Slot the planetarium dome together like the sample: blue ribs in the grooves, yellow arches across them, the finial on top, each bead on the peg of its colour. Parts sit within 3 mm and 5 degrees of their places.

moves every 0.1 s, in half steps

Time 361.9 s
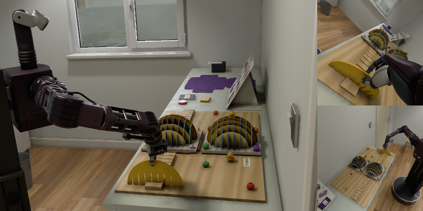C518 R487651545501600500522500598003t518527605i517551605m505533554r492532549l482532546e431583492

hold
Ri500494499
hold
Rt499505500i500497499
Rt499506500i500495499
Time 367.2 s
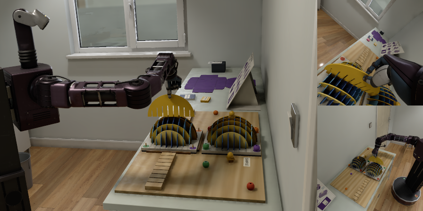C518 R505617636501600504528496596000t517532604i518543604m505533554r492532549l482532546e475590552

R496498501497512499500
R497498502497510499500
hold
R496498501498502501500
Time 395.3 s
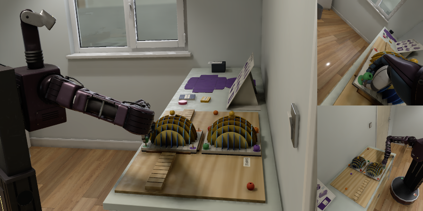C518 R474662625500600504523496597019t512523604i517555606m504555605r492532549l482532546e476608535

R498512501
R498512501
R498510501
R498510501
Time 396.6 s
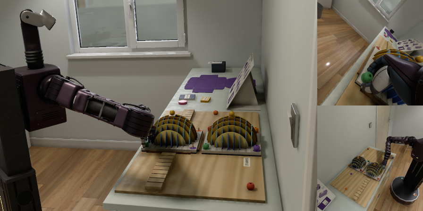C518 R474667626500600504523496597039t513512604i517564606m504564605r492532549l482532546e475610536

Rt500501500i500499500m500499500
Rt499506501i500496500m500497501
hold
Rm500498500
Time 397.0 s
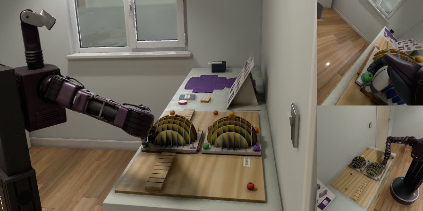C518 R474667626500600504523496597033t513516605i517561606m504562606r492532549l482532546e475610536

Rt500502500
hold
hold
R498480501
R500458500
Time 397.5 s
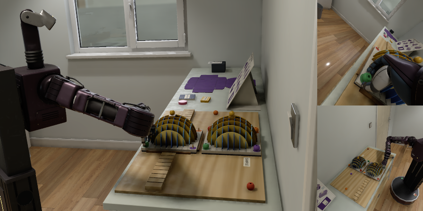C518 R474664626500600504523496597031t513518605i517561606m504561605r492532549l482532546e476610536

R511430488502506499500e501460480
R526414474502516499500e496448464
R552432447501532497500
R574464423501544494500
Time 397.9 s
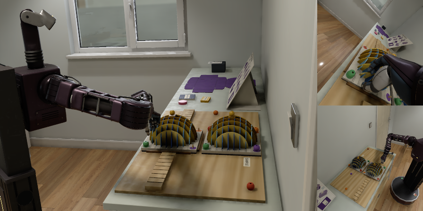C518 R483650617502600505539495592031t513518605i517561606m504561605r492532549l482532546e474601529

R586486413503550493500
R590494411503550493500
R591498412502550492500
R591498412502552492500
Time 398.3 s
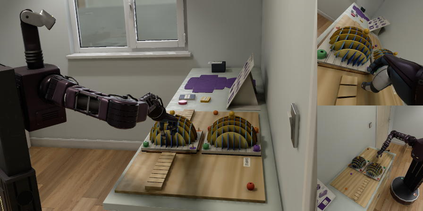C518 R502649598509599505569490572031t513518605i517561606m504561605r492532549l482532546e466595516

R590498411503552493500
R590498411503552493500
R591498412500552493500
R591498412500552493500
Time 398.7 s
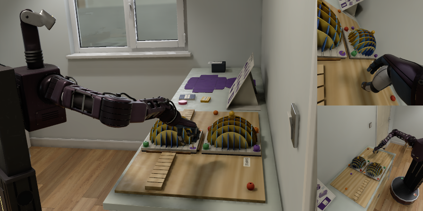C518 R522648578515599502590486540031t513518605i517561606m504561605r492532549l482532546e462591511

R592498411502552492500
R591498412502552492500
R591498412502552492500
R591498412503552493500
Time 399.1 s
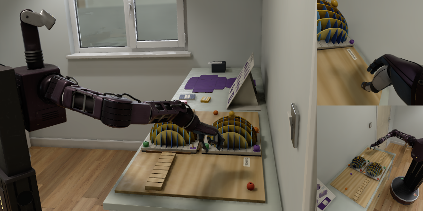C518 R542648558520598497598481503031t513518604i517561606m504561605r492532549l482532546e462592512

R592498414503552493500
R592500414500554493500
R591512417500552493500e540526555
R584526424500546493500
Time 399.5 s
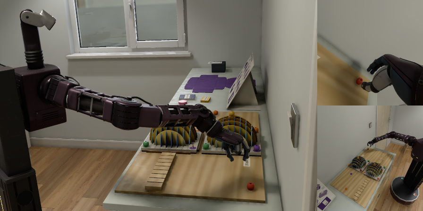C518 R561650538521597491591477466031t513518604i517561606m504561605r492532549l482532546e469597519

R559546447500534493500
R530564473499518496500
R512556492499508498500
R501538502
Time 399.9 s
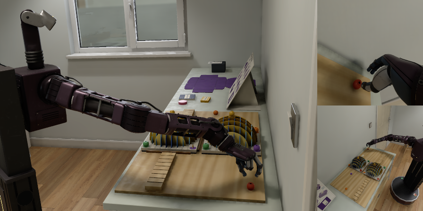C518 R568661532522597489586475454031t513518604i517561606m504561605r492532549l482532546e474604530

R498520504
hold
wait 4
R497498502
hold
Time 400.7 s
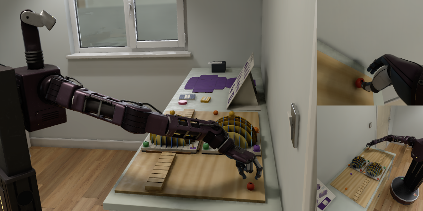C518 R568663533522597488586475455031t513518604i517561606m504561605r492532549l482532546e475605531

hold
R497508502
R496520505
R496528505
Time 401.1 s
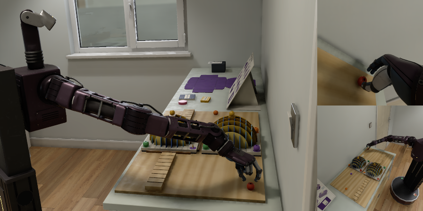C518 R567666533522597488586475455031t513518604i517561606m504561605r492532549l482532546e475606532

R497530502
R497526502
R497520502
hold
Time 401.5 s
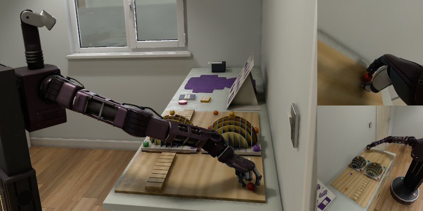C518 R567671533522597488586475455031t513518604i517561606m504561605r492532549l482532546e475609535

R497502499
hold
hold
Rt500503500i500495500m500494500
Rt500511500i500493500m500493500
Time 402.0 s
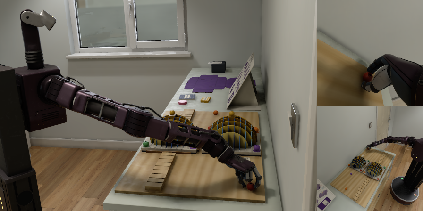C518 R567671533522597488586475455029t513518604i517560606m504560605r492532549l482532546e475610535

Rt499513499
Rt500510499
Ri500496499m500496500
Ri500493498m500494499
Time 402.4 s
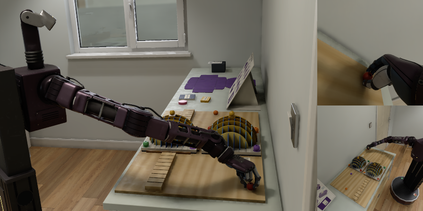C518 R567671533522597488586475455020t512524605i518557606m503557606r492532549l482532546e475610535

Rt501507499i500492497m500492497
Ri500491497m500491496
Ri500491497m500492496
Ri499491497m501493496
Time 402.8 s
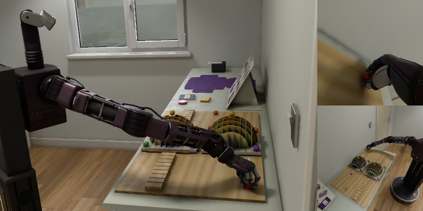C518 R567671533522597488586475455019t512522606i518554605m503553605r492532549l482532546e475610535

hold
hold
R497482502
R496460505500498500500
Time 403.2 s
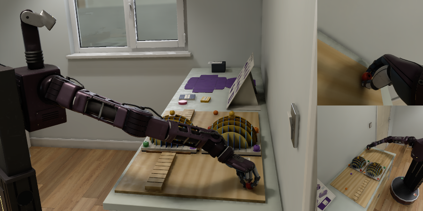C518 R567670533522597488586475455019t513521606i517553604m504551603r492532549l482532546e475609534

R488430518500494500500
R475412535500488500500
R458420563500480500500
R444442589500472500500
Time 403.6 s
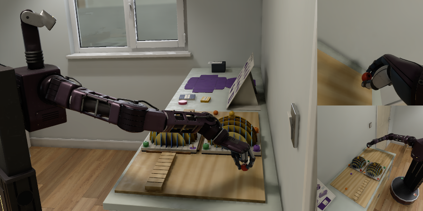C518 R563655541523597490589475463019t513520606i517553604m504550603r492532549l482532546e472601525

R437460601500468500500
R434466607500466500500
R434470607500464500500
R434470607501464502500e501484497
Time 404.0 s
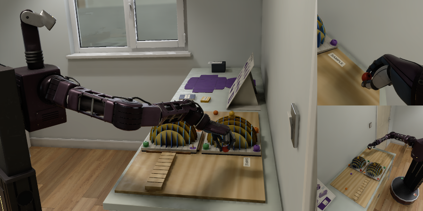C518 R550647563525597496596474485019t513520606i517553604m504550603r492532549l482532546e469598520

R434470607501464502500e506488506
R435470609501466502500
R434472607500466500500
R434470607500464500500
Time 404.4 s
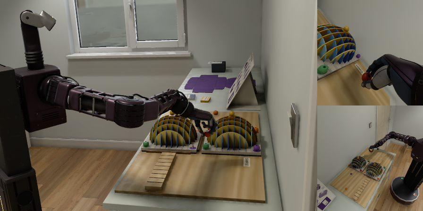C518 R536641586525597502596475510019t513520606i517553604m504550603r492532549l482532546e471597522

R436470606501466502500
R436470606501466502500
R436470606500466500500
R436470606500466500500
